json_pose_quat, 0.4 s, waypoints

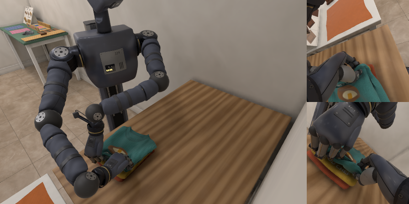R 538 -154 846, -20 29 -94, -54 76 35, 5, tips 20 43 122, 20 65 126, 4 60 125, -12 56 122, -28 58 109. L 423 -216 848, -21 27 -94, -59 73 34, 0, tips 19 -46 122, 22 -62 127, 4 -57 125, -12 -51 122, -27 -53 109. Base. Camera 1016 -222 1509, -73 35 -59, 47 88 -5
{"right": {"position": [0.538, -0.154, 0.846], "rotation": [0.052, 0.300, -0.937, -0.169], "gripper": 0.005, "thumb": [0.020, 0.043, 0.122], "index": [0.020, 0.065, 0.126], "middle": [0.004, 0.060, 0.125], "ring": [-0.012, 0.056, 0.122], "little": [-0.028, 0.058, 0.109]}, "left": {"position": [0.423, -0.216, 0.848], "rotation": [0.058, 0.326, -0.929, -0.164], "gripper": 0.000, "thumb": [0.019, -0.046, 0.122], "index": [0.022, -0.062, 0.127], "middle": [0.004, -0.057, 0.125], "ring": [-0.012, -0.051, 0.122], "little": [-0.027, -0.053, 0.109]}, "base": [0.000, 0.000, 0.000]}

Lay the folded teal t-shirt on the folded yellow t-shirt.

{"right": {"position": [0.544, -0.157, 0.844], "rotation": [0.049, 0.280, -0.943, -0.170], "gripper": 0.000, "thumb": [0.017, 0.057, 0.116], "index": [0.021, 0.051, 0.121], "middle": [0.005, 0.054, 0.122], "ring": [-0.012, 0.057, 0.122]}, "left": {"position": [0.426, -0.213, 0.844], "rotation": [0.056, 0.313, -0.933, -0.165], "thumb": [0.021, -0.078, 0.102], "index": [0.019, -0.033, 0.114], "middle": [0.005, -0.045, 0.119]}}
